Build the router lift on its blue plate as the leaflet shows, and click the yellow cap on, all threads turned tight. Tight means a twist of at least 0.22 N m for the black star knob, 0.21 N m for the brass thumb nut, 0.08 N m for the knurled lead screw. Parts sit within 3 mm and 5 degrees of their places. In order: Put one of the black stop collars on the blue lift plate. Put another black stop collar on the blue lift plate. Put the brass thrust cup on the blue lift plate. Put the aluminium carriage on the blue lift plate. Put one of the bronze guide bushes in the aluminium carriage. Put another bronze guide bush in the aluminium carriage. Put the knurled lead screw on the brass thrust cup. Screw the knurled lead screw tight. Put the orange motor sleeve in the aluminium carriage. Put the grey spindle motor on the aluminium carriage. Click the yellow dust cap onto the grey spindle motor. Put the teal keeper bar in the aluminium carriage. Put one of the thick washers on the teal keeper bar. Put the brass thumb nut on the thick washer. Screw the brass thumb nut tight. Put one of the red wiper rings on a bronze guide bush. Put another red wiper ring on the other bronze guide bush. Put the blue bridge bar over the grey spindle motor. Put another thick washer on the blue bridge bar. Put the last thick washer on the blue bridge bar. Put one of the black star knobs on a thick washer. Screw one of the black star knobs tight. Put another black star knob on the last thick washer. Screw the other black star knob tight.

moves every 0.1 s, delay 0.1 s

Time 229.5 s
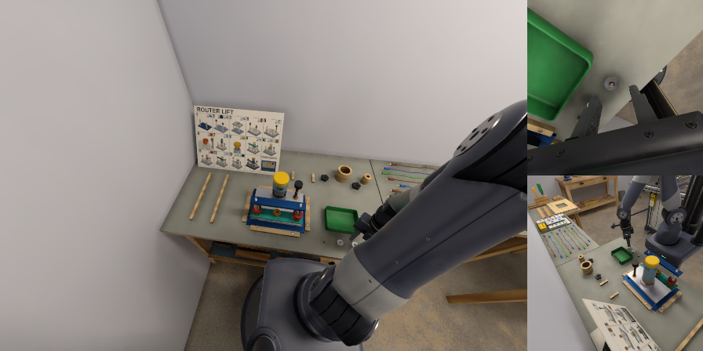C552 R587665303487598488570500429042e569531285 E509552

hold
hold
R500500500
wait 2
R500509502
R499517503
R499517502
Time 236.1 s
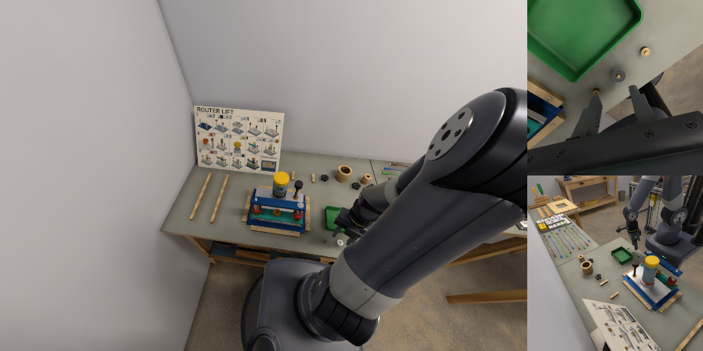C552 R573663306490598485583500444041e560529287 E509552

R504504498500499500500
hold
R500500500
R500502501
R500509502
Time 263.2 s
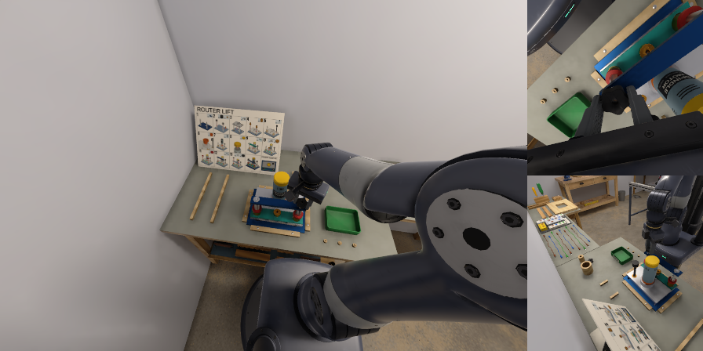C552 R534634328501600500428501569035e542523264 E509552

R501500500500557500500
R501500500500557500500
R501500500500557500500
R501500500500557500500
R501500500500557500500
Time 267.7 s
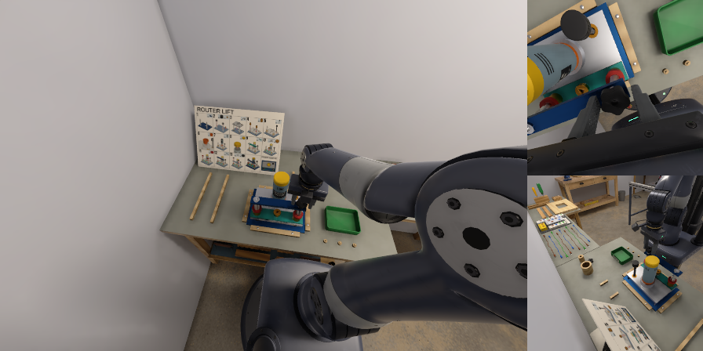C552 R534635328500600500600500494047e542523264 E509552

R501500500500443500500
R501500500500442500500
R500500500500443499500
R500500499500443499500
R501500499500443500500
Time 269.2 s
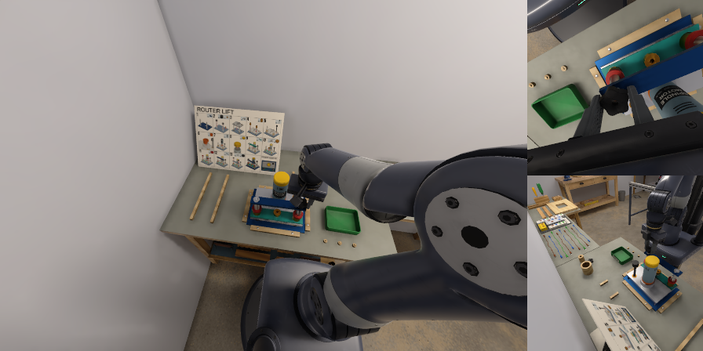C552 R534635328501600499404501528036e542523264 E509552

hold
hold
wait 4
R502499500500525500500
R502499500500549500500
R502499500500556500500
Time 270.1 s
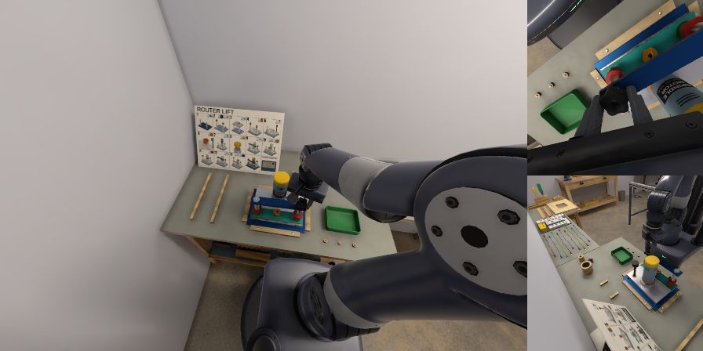C552 R534635328501600499420501560035e542523264 E509552

R502499500500557500500
R502499500500558500500
R502499500500557500500
R502499500500558500500
R502499500500558500500
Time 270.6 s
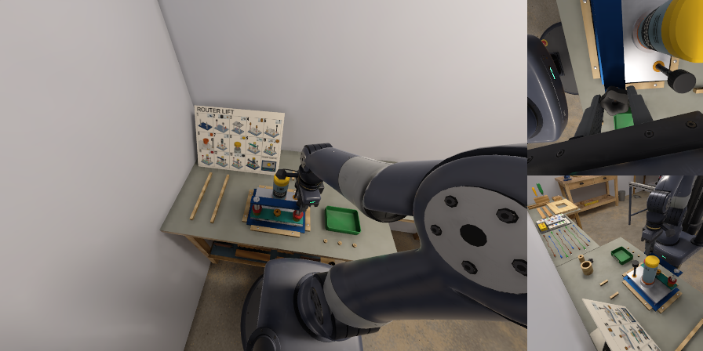C552 R534635328501600499505501600035e542523264 E509552

R502499500500557500500
R502499500500558500500
R502499499500558500500
R502499499500558500500
R502499499500558500500
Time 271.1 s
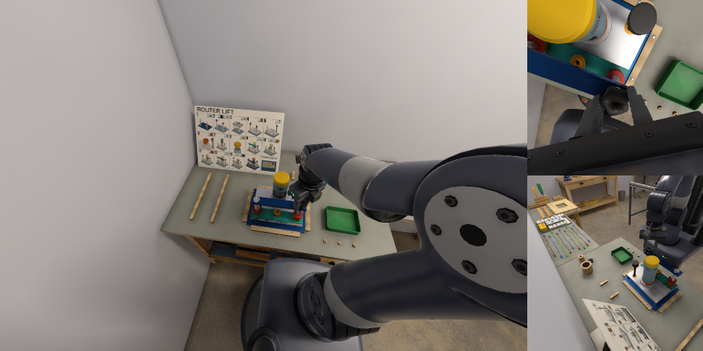C552 R534635328501600500595500532035e542523264 E509552

R502499499500558500500
R502499499500557500500
R501499499500557500500
R501499499500557500500
R501499499500557500500
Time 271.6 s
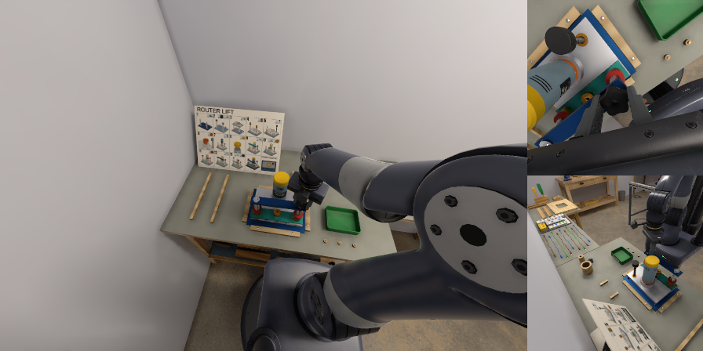C552 R534635328501600500572499431035e542523264 E509552

R501499499500558500500
R501499499500557500500
R501499500500557500500
R501499500500557500500
R501499500500557500500
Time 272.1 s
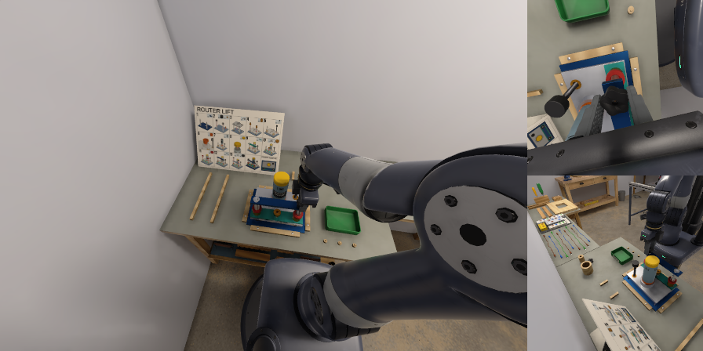C552 R534635328501600499482500402035e542523264 E509552

R501499500500557500500
R501499500500558500500
R501499500500553500500
R501499500500533500500
hold
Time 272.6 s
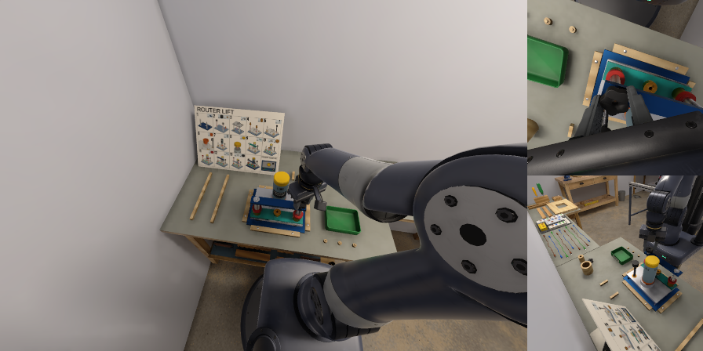C552 R534635328501600499407500463035e542523264 E509552

hold
hold
R501499500500500500512
hold
R501499500
hold
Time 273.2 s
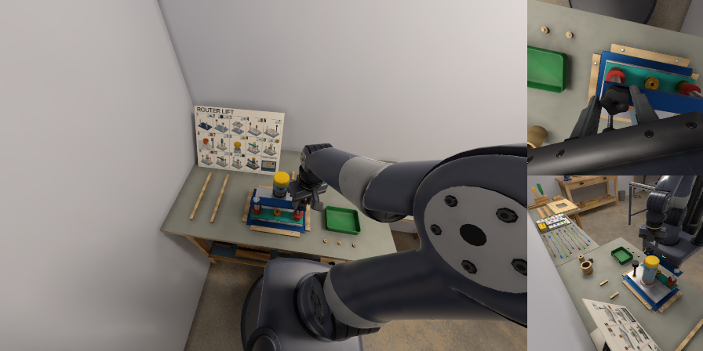C552 R534635328501600499406500467047e542523264 E509552

R501500500500487500500
R501500500500464500500
R500500500500448500500
R500500499500444500500
R500500499500444500500
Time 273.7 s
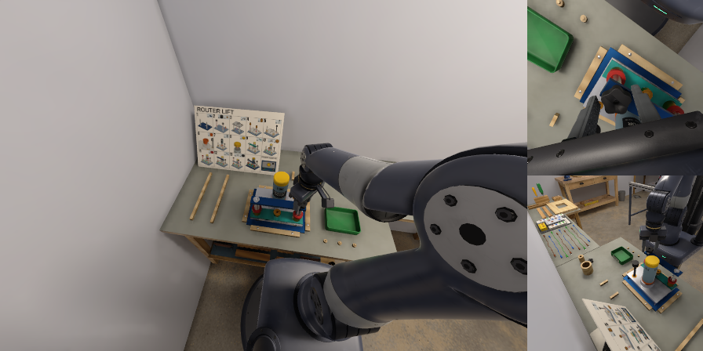C552 R534635329501600499439500421047e542523264 E509552

R501499500500443500500
R501499500500444500500
R501500500500444500500
R500500500500443500500
R500500499500443500500
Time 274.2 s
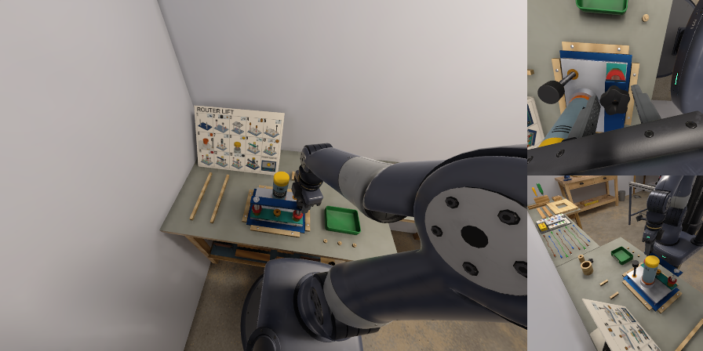C552 R534635329501600500540499409047e542523264 E509552

R501500499500443500500
R501500500500444500500
R501499500499444500500
R500499500499443500500
R500500500500443500500
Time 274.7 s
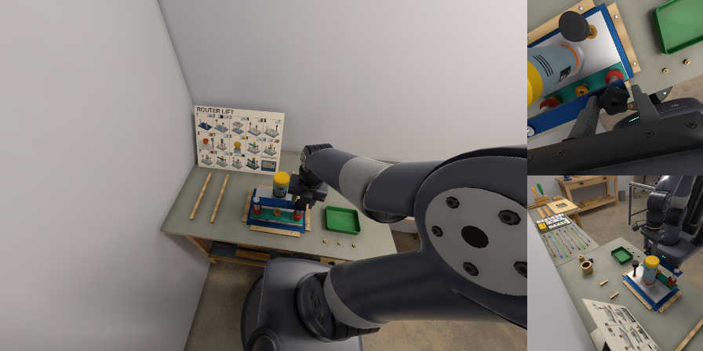C552 R534635328501600500598499482047e542523264 E509552

R500500500500443500500
R501500499500444500500
R501500500500443500500
R501500500500443500500
R500499500500443500500
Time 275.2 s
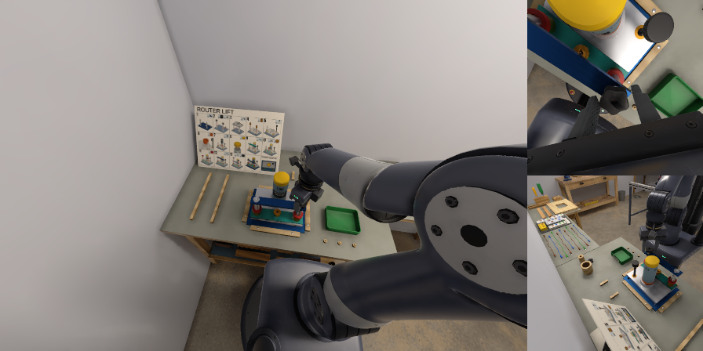C552 R534635328501600500554500584047e542523264 E509552

R500499499500443500500
R501500500500443500500
R501500500500444500500
R501500500500444500500
R500500499500456500460
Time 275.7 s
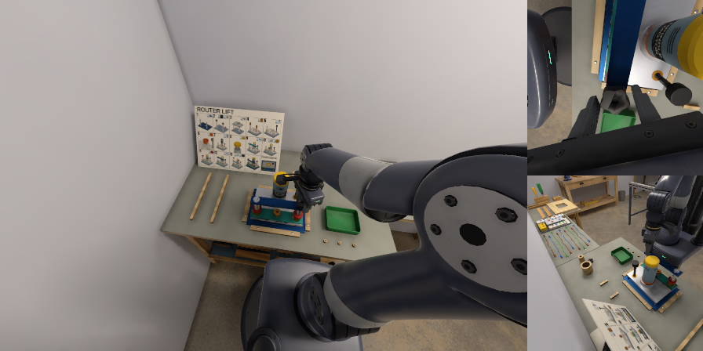C552 R534635328501600499451501587047e542523264 E509552

R500500499500479500460
R501499500500495500460
R501499500500500500463
hold
R501499500500500500500
hold
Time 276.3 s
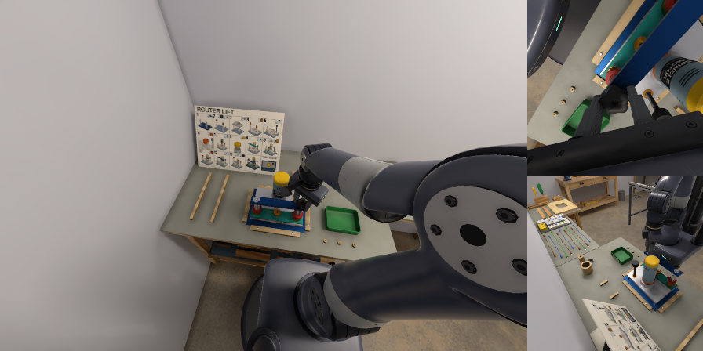C552 R534635328501600499428501569036e542523264 E509552

hold
R501499500500523500500
R501499500500547500500
R501499500500555500500
R501499500500554500500
R501499500500555500500
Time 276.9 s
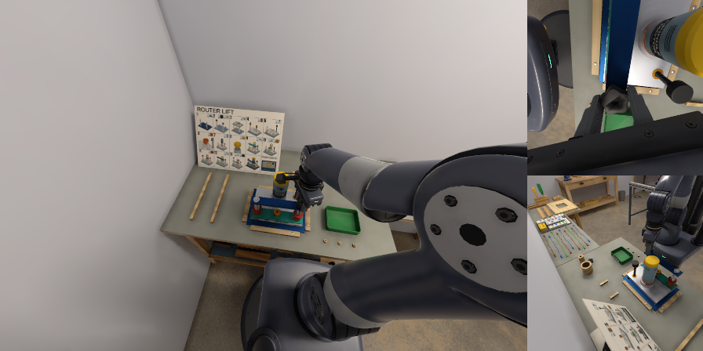C552 R534635328501600499495501600036e542523264 E509552

R501499500500556500500
R501499500500555500500
R501499500500555500500
R501499500500555500500
R501499500500555500500
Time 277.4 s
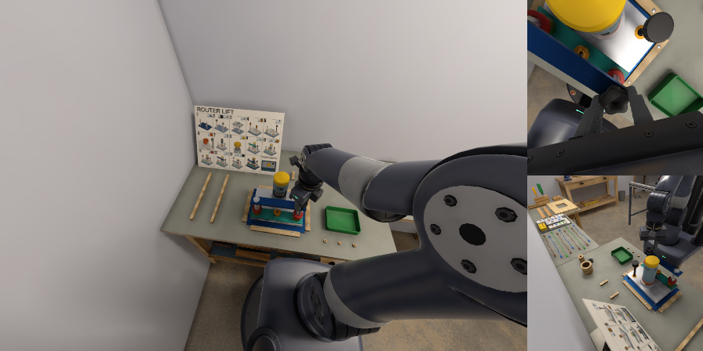C552 R534635328501600499578500562036e542523264 E509552

R501499500500555500500
R501499500500555500500
R501500500500556500500
R501500500500556500500
R501500500500555500500
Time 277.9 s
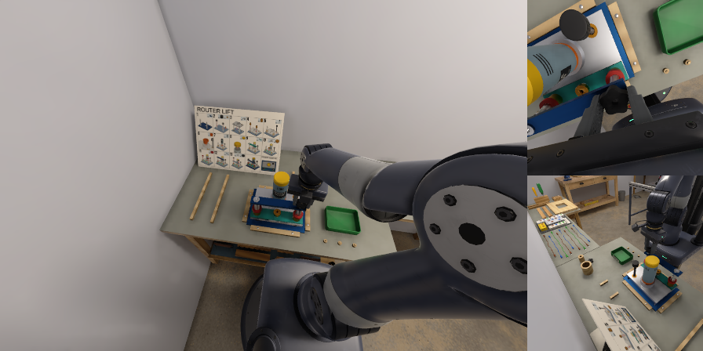C552 R534635328501600499588499453036e542523265 E509552

R502500500500555500500
R502500500500555500500
R502500500500555500500
R502500500500555500500
R502500500500556500500
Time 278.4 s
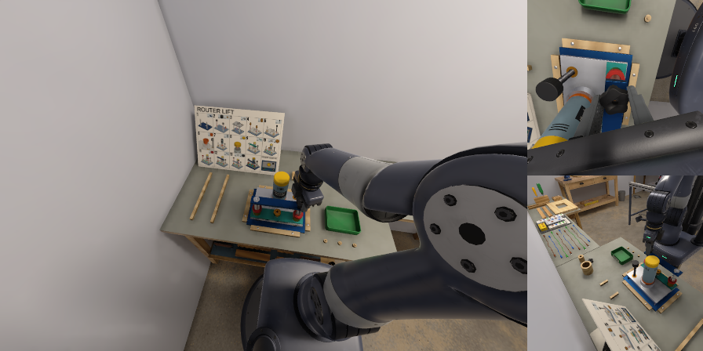C552 R534635328501600500503500400036e542523265 E509552

R502500500500555500500
R501499500500552500500
R501499500500533500500
hold
hold
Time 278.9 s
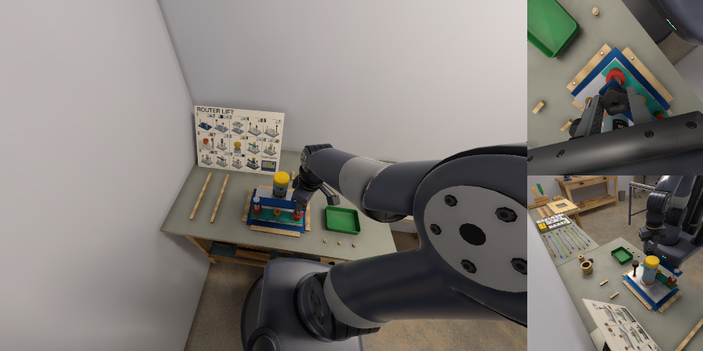C552 R534635328501600499440500420035e542523264 E509552

hold
R501499500500503500512
hold
R500500500
hold
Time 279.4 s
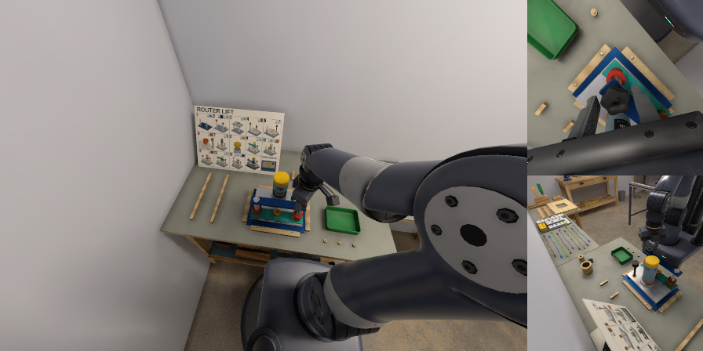C552 R534635328501600499438500422047e542523264 E509552

hold
hold
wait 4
R501485499
R504472501500499500511
R522477512500497500500
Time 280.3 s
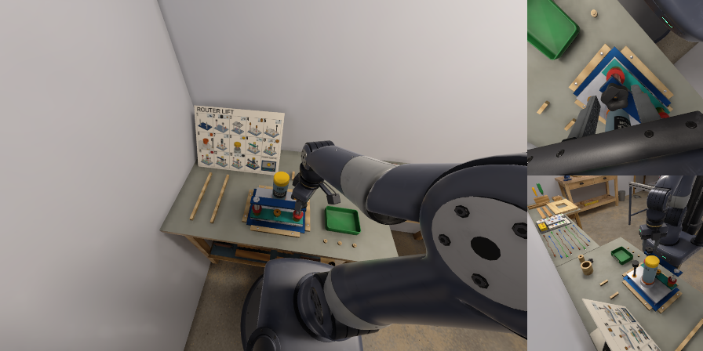C552 R534631328501600500437500422047e542523262 E509552

R540491523500494500500
R550503529500492500500
R552510530500492500500
R553515530500491500500
R553517530500490499500
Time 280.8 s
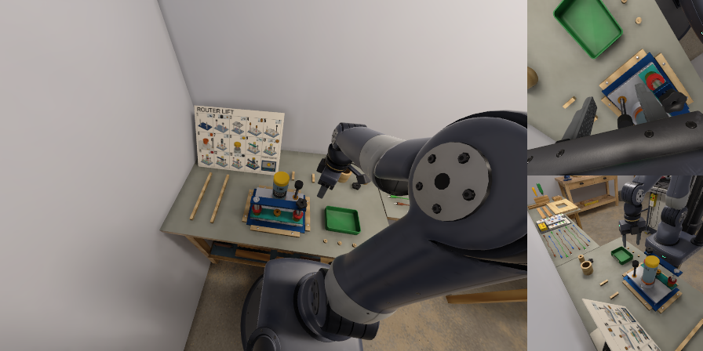C552 R560630343499600499449499414058e546524276 E509552

R552519529501490499500
R550521529501490499500
R551523529500489499500
R550524528500489499500
R549527527501490500500
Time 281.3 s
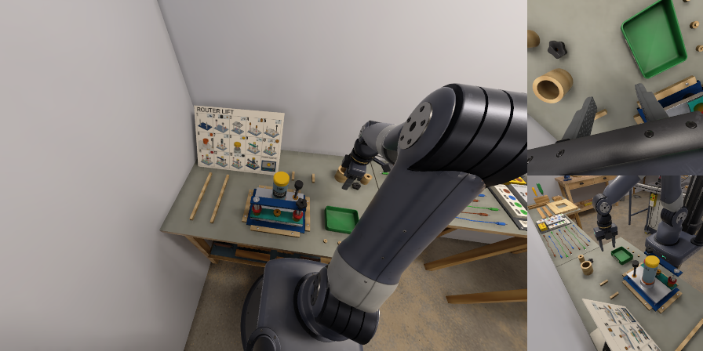C552 R585640357500600499465499406058e556530293 E509552

R547529526501491500500
R546532526500491499500
R541535524500492499500
R530534517501494499500
R518529510501496499500
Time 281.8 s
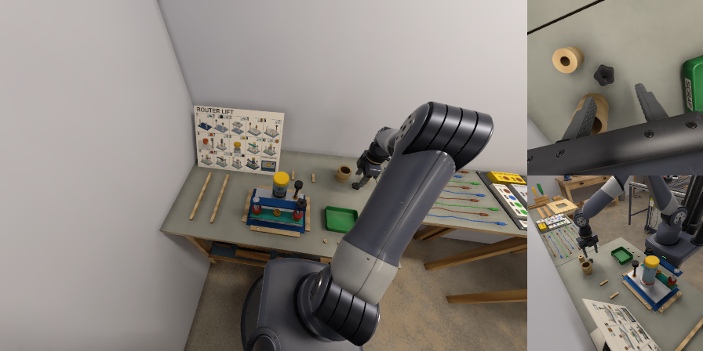C552 R609657371500600498481498402058e573546312 E509552

R508517505
R502506501
hold
hold
hold
hold
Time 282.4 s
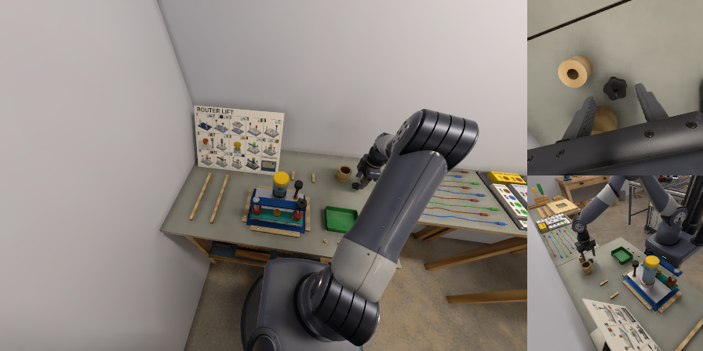C552 R612663373500600499483499401058e577553317 E509552

R499499499
hold
R499499499
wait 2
R500511499500499500500
R500522499
R500523499
R500517499
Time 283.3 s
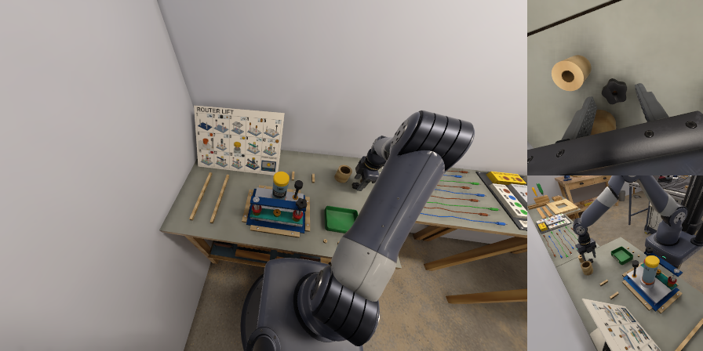C552 R612668373500600499484499401058e578555319 E509552

R500509499
R500502499
hold
R499499499500500500460
R500499499500500500460
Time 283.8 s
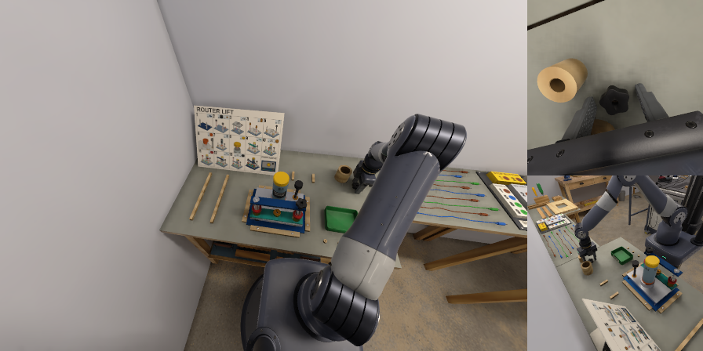C552 R612673373500600499484499401054e579557320 E509552

R500499499500500500460
R500500499500500500460
R499500500500500500464
hold
hold
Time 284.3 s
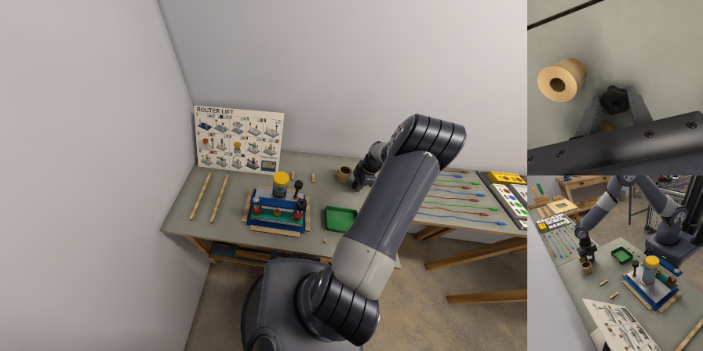C552 R612673373500600499484499401035e579557321 E509552

R500500499
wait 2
R494485497500495500500
R486470494500489500500
R472461490501481500500
R460461486500473500500
R454462484500468500500
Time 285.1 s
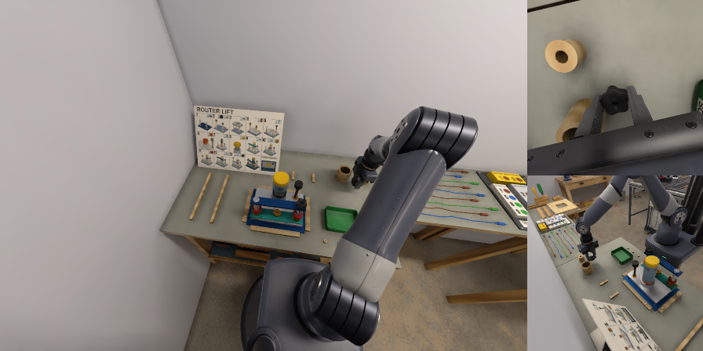C552 R603661370501600500506500400035e570545312 E509552

R452464483499466501500
R451465483499464501500
R451467483500462500500
R450468483500460500500
R449469482499458501500
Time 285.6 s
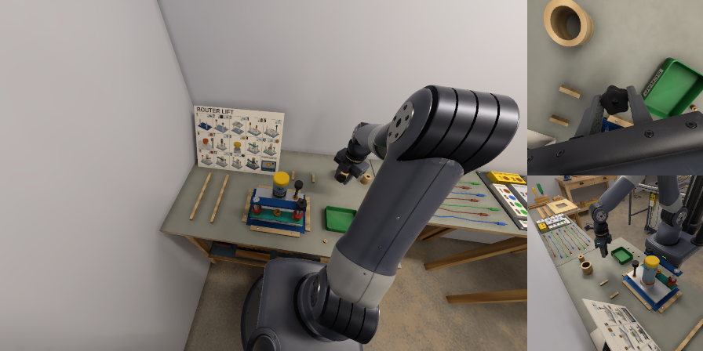C552 R576642361501600500568499427035e553531295 E509552

R449470482499457501500
R448471482500457500500
R447472482500457500500
R447473482499457501500
R447476482499458501500
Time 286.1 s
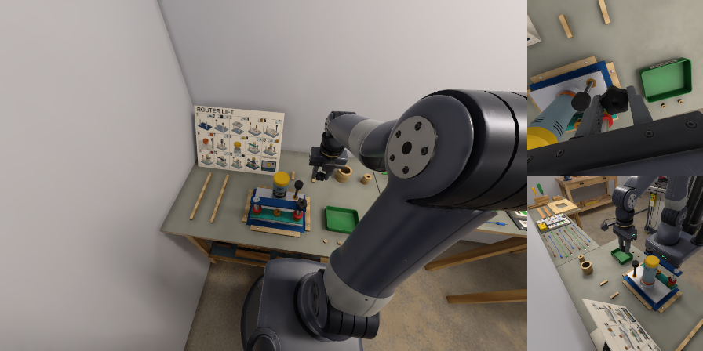C552 R548626352502600500600498499035e543524277 E509552

R445478482500458501500
R444480482500459500500
R444483482500461500500
R442489481499462501500
R443497481499464501500
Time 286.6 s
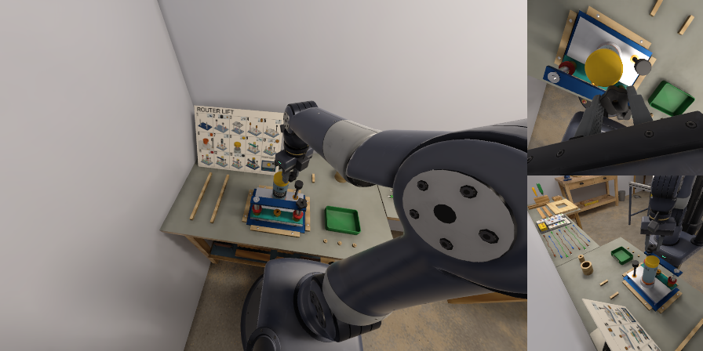C552 R518615342502600501572498569035e540523268 E509552

R447513483500466501500
R455527485500470501500
R472534491500478501500
R488532497500486501500
R497520499500493501500
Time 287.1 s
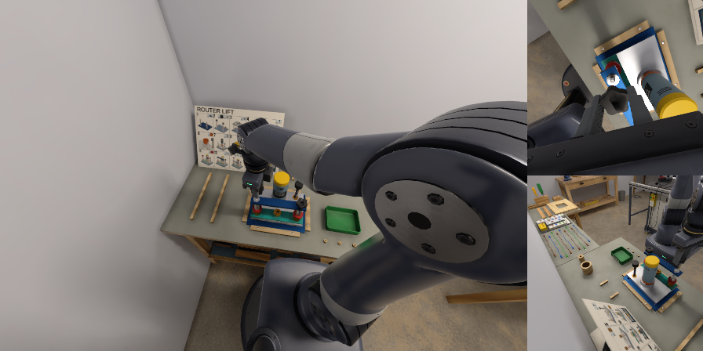C552 R496624335501600501529499596035e534524273 E509552

R500507499500498500500
hold
R501499500
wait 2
R502500500
R502500501
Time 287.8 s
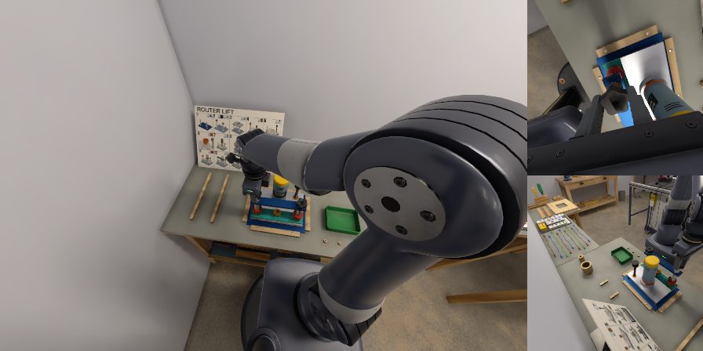C552 R495630335501600500523499597035e533525275 E509552

hold
hold
hold
R501504499
R500508499
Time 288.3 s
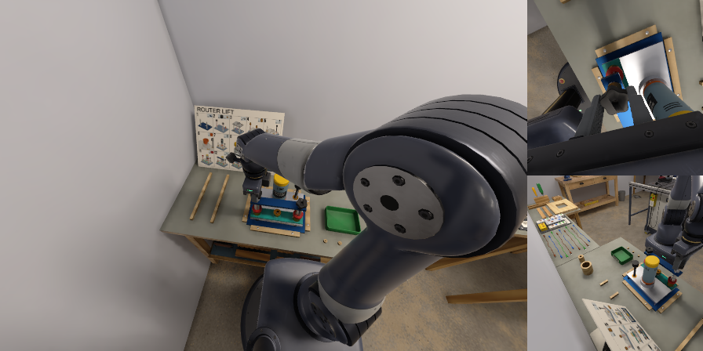C552 R495630335501600501523499597035e532525275 E509552

R500509499
R501508500
R501505500
hold
hold
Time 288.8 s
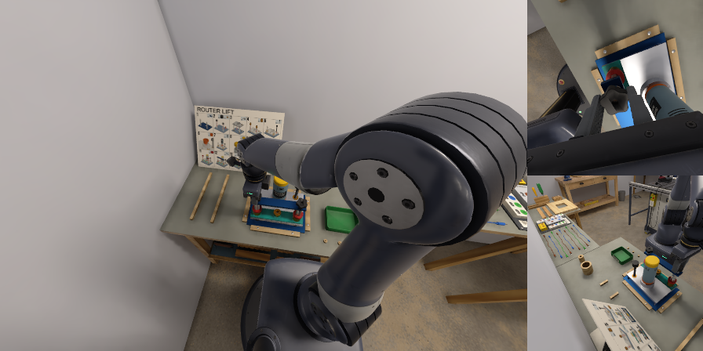C552 R495634335500600500523499597035e531525277 E509552

R502501500500522500500
R502501500500545500500
R502501500500554499500
R502501500500554500500
R502501500500554500500
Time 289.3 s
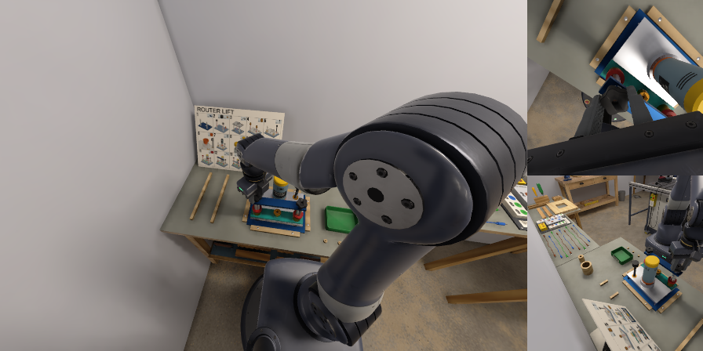C552 R495634335501600501577499564035e531525277 E509552

R502501499499555500500
R502501499500555500500
R502501499500555500500
R502501499499554501500
R502501499500555501500
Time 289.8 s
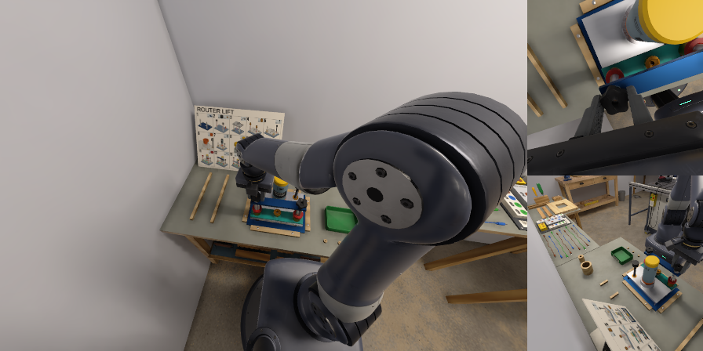C552 R495634335501600500591499458035e531525278 E509552

R501500499500555501500
R501500500500554501500
R501500500500554501500
R501500500500554501500
R501500500500554500500
